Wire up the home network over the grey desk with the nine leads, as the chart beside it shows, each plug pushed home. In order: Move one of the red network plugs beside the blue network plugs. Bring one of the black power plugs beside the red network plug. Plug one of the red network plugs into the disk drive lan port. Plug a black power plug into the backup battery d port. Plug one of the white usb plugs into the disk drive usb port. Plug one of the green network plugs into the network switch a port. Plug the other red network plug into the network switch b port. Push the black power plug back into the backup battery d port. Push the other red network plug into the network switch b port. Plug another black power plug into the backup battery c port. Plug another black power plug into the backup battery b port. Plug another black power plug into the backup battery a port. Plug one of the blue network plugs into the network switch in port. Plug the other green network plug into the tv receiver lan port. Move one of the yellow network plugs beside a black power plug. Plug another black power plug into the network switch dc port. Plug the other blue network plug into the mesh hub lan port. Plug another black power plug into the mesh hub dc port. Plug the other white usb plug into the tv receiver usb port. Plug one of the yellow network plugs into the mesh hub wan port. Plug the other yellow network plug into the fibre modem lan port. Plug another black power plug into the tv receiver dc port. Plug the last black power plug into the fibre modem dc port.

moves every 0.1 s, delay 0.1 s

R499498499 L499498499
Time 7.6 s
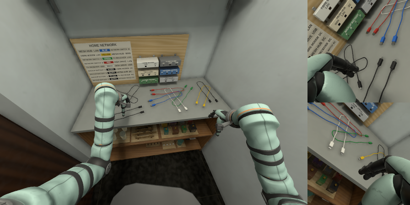C545 R570605319500600500509500600081t513490603i518589604m503590605e599612253 L459607349500600500491500400081t513510603i518411604m503410605e443617279 E505540

B503498497
L500499499 B512493489
B524486479
B535480470
B543474463
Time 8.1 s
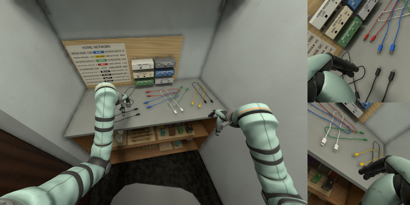C544 R571604320500600500509500600081t513490603i518589604m503590605e600612255 L460607350500600500491500400081t513510603i518411604m503410605e443617279 E505540

R504502504 B548470459
B550469456
B550470456
B546472460
B540476466
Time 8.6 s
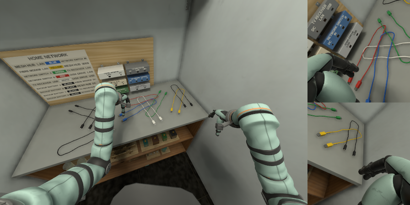C545 R570605319500600500509500600081t513490603i518589604m503590605e597612251 L459608348500600500491500400081t513510603i518411604m503410605e440617274 E505540

B531482473
B520488482
hold
hold
hold
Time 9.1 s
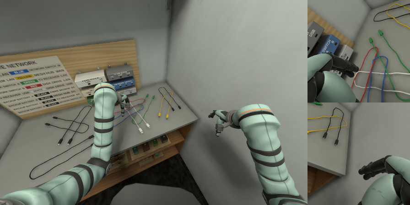C545 R569605318499600500509501600081t513490603i518589604m503590605e598612251 L459607348500600500491500400081t513510603i518411604m503410605e442617276 E505540

hold
hold
hold
hold
hold
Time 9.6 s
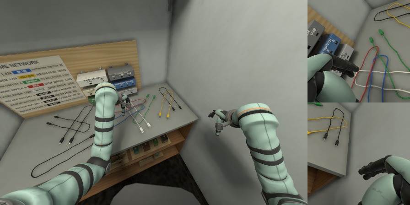C545 R570605319500600500509500600081t513490603i518589604m503590605e599612253 L459608349500600500491500400081t513510603i518411604m503410605e443617278 E505540

hold
E509502
E532508
E563515
E587520
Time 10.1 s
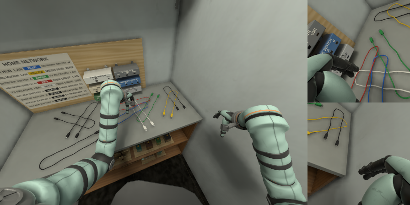C546 R577605314500600500516500599081t513490603i518589604m503590605e601612246 L469607352500600500484500401081t513510603i518411604m503410605e447617283 E509541

E592521
R499498499 E574517
hold
hold
hold
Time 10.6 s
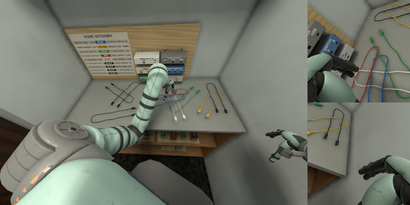C550 R603603279500600500553500585081t513490603i518589604m503590605e599610207 L517606355500600500448500415081t513510603i518411604m503410605e471615300 E532546

hold
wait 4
Li499500500m500511500
Li497500500m500533492
Li496500500m501547473
Li496500500m502539461
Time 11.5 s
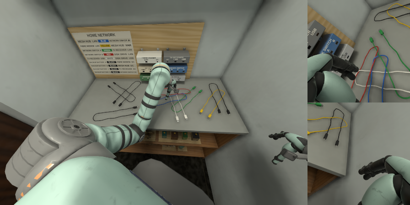C550 R603603278500600500554500584081t513490603i518589604m503590605e599610206 L519606355500600500447500416080t513510603i517411604m503425604e472615300 E532546

Lm502519467
hold
Lm500501494
hold
L500499500
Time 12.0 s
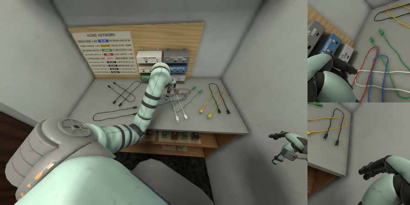C550 R603603278500600500554500584081t513490603i518589604m503590605e599610206 L519606355500600500447500416060t513511603i513412604m505463563e472615300 E532546

L506500501500501501500e498497507
L518503504500502503500e494492517
L527511509500501506500e490485528
L528521515500499510500e485477537
L517533525501494513500e481470543
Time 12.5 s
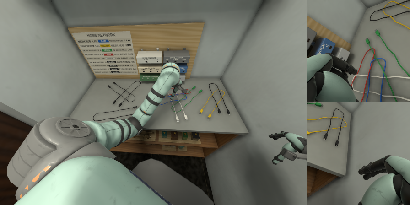C550 R603603278500600500554500584081t513490603i518589604m503590605e599610206 L528610358492600500445495416060t513511603i513412604m505464563e470612308 E532546

L496542538503488515500e477464544
L470543553505481516500e475460541
L446535564507477514500e475458536
L432521566510476511500e476461528
L432508558511478508500e480467520
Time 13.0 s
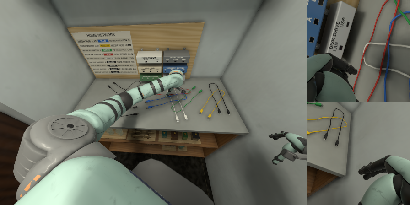C550 R603603278500600500554500584081t513490603i518589604m503590605e599610206 L514631385463593500477491403060t513511603i513412604m505464563e458592329 E532546

L447500540508484505500e486477513
L470497520505492503500e493488506
hold
L498497500
hold
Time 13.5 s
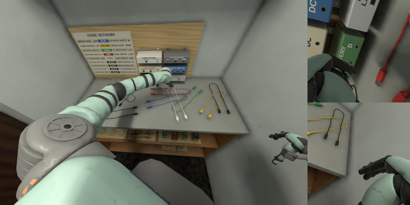C550 R603603278500600500554500584081t513490603i518589604m503590605e599610206 L495632400456590501497500400060t513511603i513412604m505464563e452581335 E532546

hold
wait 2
L499498498
L499497498
hold
hold
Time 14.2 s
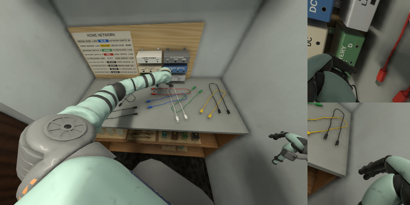C550 R603603278500600500554500584081t513490603i518589604m503590605e599610206 L495631400456590501497500400060t513511603i513412604m505464563e451581335 E532546

hold
L500505499t500495501i500505501
L500512498t500490501i500511501
L500517498t500488501i500512501
L500519499500499499500t500487500i500508499
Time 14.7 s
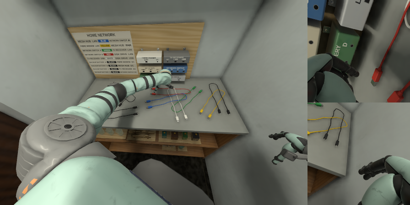C550 R603603278500600500554500584081t513490603i518589604m503590605e599610206 L495635400456590501497500400049t513503604i513421606m505464563e452582335 E532546

L500516499t500488500i500508499
L499511499t500488500i500510500
L499505499t500488500i500512500
Lt500497500i500504500
Lt500488498i501512498m500500498
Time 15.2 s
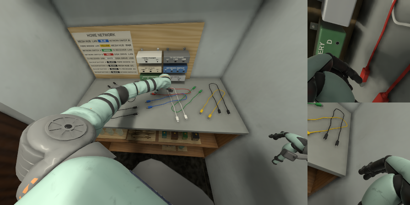C550 R603603278500600500554500584081t513490603i518589604m503590605e599610206 L495643400456590501498500400023t513485605i513437606m505464563e454585333 E532546

Lt500501500i500503500m500500499
Lt500497500i500502500
L500499498500501500500t501488497i501512497
L499500496500504500500t500499500i499500500m500500501
L498502493501507500500t501492498i501508498m500499500
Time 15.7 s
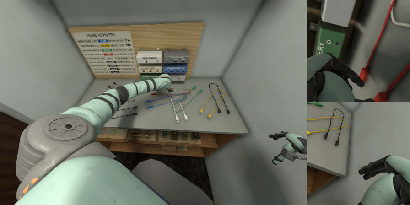C550 R603603278500600500554500584081t513490603i518589604m503590605e599610206 L495643400456590501496500400008t513476603i514447604m505464562e454585333 E532546

L497506491501508500500t499505501i499493501m500500501
L496509492500508500500
L497509495500506500500
L499508498
L500504499
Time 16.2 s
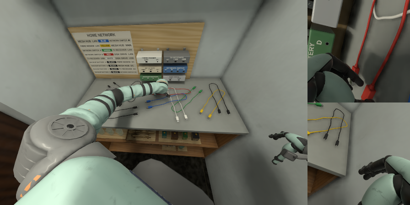C550 R603603278500600500554500584081t513490603i518589604m503590605e599610206 L494647397457590508483501401015t513480604i513441605m505464563e448587332 E532546

L500500499
hold
hold
L498499499500499500500t500498500i500501500
L497499500499499500500t500496500i500503500
L498499500
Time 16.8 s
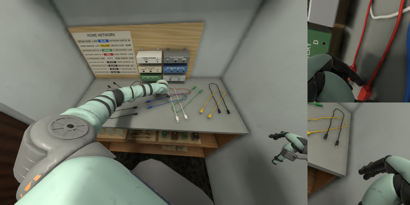C550 R603603278500600500554500584081t513490603i518589604m503590605e599610206 L494649397457590507484500401015t513480604i513441605m505464563e448588332 E532546

Lt500497500i500503500
Lt500497500i500503500
Li500503500
Lt500497500i500503500
L499497499i500504500
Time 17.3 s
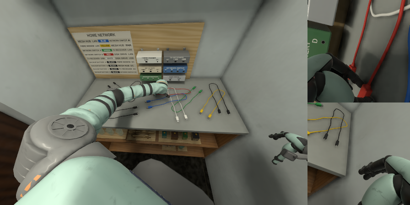C550 R603603278500600500554500584081t513490603i518589604m503590605e599610206 L494649397457590506484500401008t513475604i513445605m505464563e448588332 E532546

L499490499t500497500
L500480498500499500500t500497500i500504500
L503472491500496500500t500501500e498492504
L508468482500493500500t500498499i500503499m500500499e502494504
L513470470500487501500t500493498i501507498m500500498e511502500
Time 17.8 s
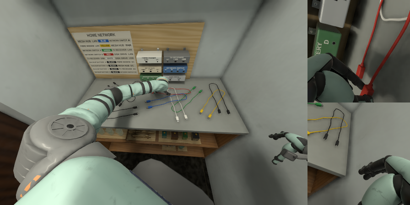C550 R603603278500600500554500584081t513490603i518589604m503590605e599610206 L494642395457590505487500401005t513473604i513448606m505464563e446586333 E532546

L518476460500482501500t501489497i502509497m500500497
L520492457500481501500m500500497
L520511459500481501500t501490497i501509497m500500497
L516526467500482501500m500500497
L510534477499485501500
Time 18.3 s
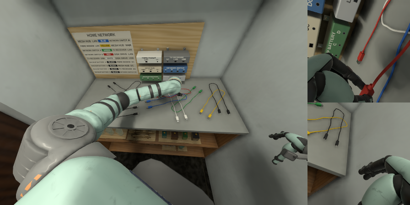C550 R603603278500600500554500584081t513490603i518589604m503590605e599610206 L504635375457590493517500402003t513472604i514450605m505463559e456593329 E532546

L504529487500491500500m500500497
L501521494500496500500
L500514498
L500510499t502490497m500500498e503497502
Le501497502
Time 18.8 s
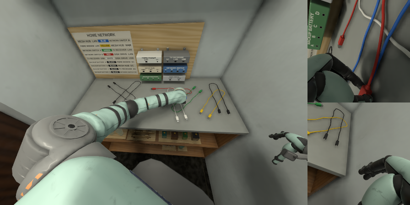C550 R603603278500600500554500584081t513490603i518589604m503590605e599610206 L507649369458590486533500405003t512472604i513451605m505463555e464599323 E532546

L499507499
Lt502490497i502510497m500499499
hold
hold
hold
hold
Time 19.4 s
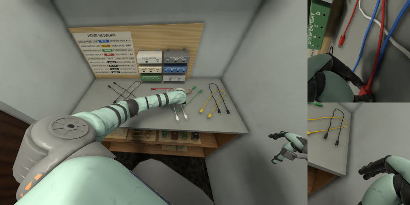C550 R603603279500600500554500584081t513490603i518589604m503590605e599610207 L507649370458590486533501405004t512472604i513450605m505462553e465598325 E532546

Lt501491497i501509497
Lt501497499i501503499m500501502
Lt501505500i500495500m500501504
Lt501508501i500491501m500501505
Lt501508501i499490501
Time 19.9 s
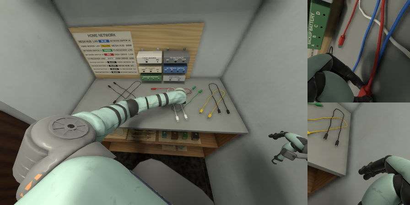C550 R603603279500600500554500584081t513490603i518589604m503590605e599610207 L507649370458590486533501405005t511474603i513449604m505463556e465598325 E532546

Lt502509501i499489502m500500502
Lt503509501i500488502m500500502
Lt504509501i500487502
L498503500i500486502m500500502
L498494500i500486502m500500502
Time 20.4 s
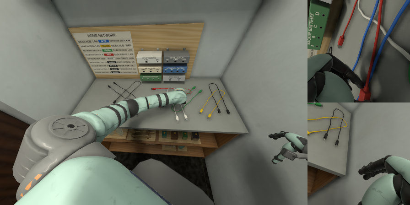C550 R603603279500600500554500584081t513490603i518589604m503590605e599610207 L507649370458590486533500405014t511480604i513445604m506464560e465598325 E532546

L497486500t504505501i500488502
L498480500t501497500i500501500m500500502
L498481498t499490499i500511499m500499500
L499489498t498496500i500504500m500500501
Li500501500
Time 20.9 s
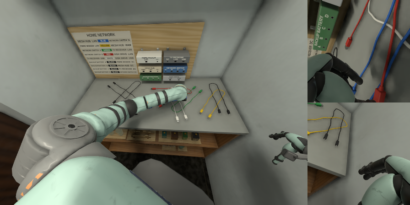C550 R603603278500600500554500584081t513490603i518589604m503590605e599610206 L506642369459590485532500405016t514480604i513440605m505463562e463598324 E532546

Li500501500
hold
L499498499
L502494501504501498500
L509487505512502496500e499492506
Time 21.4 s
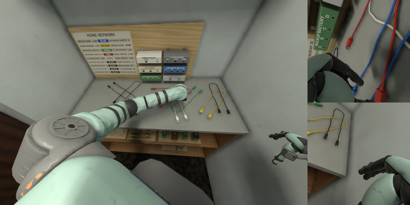C550 R603603278500600500554500584081t513490603i518589604m503590605e599610206 L507642369459590486532500405016t513481605i513441605m506464563e463598324 E532546

L518480509520505494500e499487510
L526473511527509490500e497484512
L534466508532514485500e494481514
L540463499533520480500e492477516
L542462489532527476500e488471518
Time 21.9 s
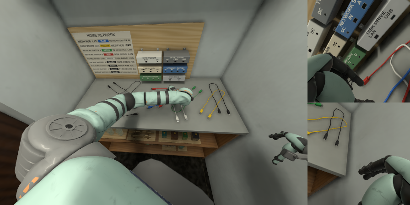C550 R603603278500600500554500584081t513490603i518589604m503590605e599610206 L522628375480591537520540411016t513481605i513441605m506464563e461591329 E532546

L534440499534531476500e481457523
L520406516537532479500e472439526
L508385516538533483500e464427521
L498378505538532488500e458423511
L488381491538530494500e452426499
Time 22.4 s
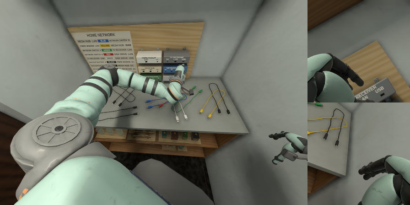C550 R603603278500600500554500584081t513490603i518589604m503590605e599610206 L537580379546544577500587451016t512481605i513441605m506464563e449564341 E532546

L480395477536527500500e449434488
Re501500501 L476413468532523504500e451445480
L474434465527519507500e455458475
L475452466523515508500e460472474
L478466471519510507500e466480476
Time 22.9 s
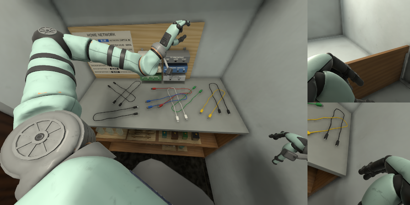C550 R603603278500600500553500584081t513490603i518589604m503590605e600610206 L527531364578505563484598511016t512481605i513441605m506464563e422530334 E532546

L482477477514507506500
L488486484510504505500
L494492492
L498496497502501500500
hold
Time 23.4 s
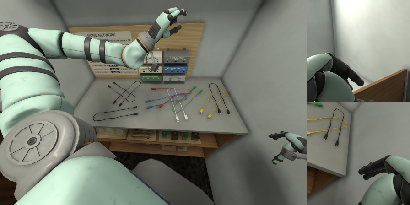C550 R603603278500600500554500584081t513490603i518589604m503590605e600610206 L521524355582501557478592531016t512481605i513441605m506464563e410524324 E532546

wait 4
L500498498
hold
hold
hold
R500502499e514493492 L500502499e499510502
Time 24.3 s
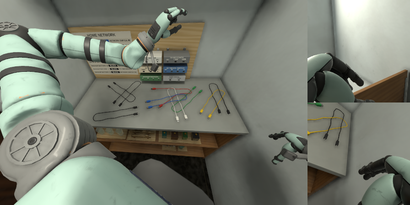C550 R603603278500600500554500584081t513490603i518589604m503590605e599610206 L521524355583501556478592531016t512481605i513441605m506464563e410524324 E532546

R500510499e531485483 L500510500e497525504
R500518499e537483481 L500518500499500500500e496537505
R500523500500500501500e534485483 L501523500e496542506
R501526500e528487485 L501527501500500500500e497543506
R502499499 L503498498e501496500
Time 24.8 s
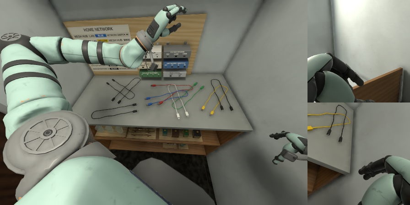C551 R602603276500600499554501584081t513490603i518589604m503590605e611598196 L519524353583501556478593530016t512481605i513441605m506464563e407531323 E532546

R502504497500500501500 Le506491502
L503498498
R500498499 L500498499
hold
hold
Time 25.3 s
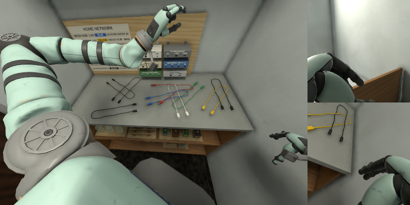C551 R601604276500600499553501584081t513490603i518589604m503590605e611598197 L519524353583501556478593530016t512481605i513441605m506464563e407530323 E532546

L502500500500500501500
L504504502501499503500
L507509504503497506500
L509515507505496510500
L511522509507495513500
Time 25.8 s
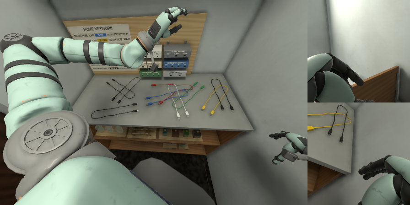C551 R601604276500600499553501585081t513490603i518589604m503590605e611598197 L521526355581504558473591532016t512481605i513441605m506464563e408531324 E532546

L514528511509495517500
L516534513511495521500
L516540513514495524500
L515546513517497527500
L515551512519499530500
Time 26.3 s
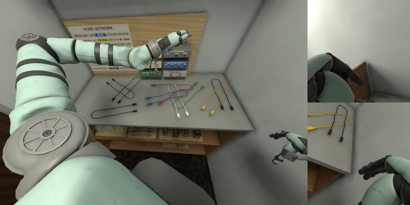C551 R601604276500600499553501584081t513490603i518589604m503590605e611598197 L528545362571518568441568544016t512481605i513441605m506464563e414533329 E532546

L513555511521502533500e518505511
L510559510524506535500e519508512
L506563508526510537500e522506511
L502565505527515539500
L497564503528521540500e526504510
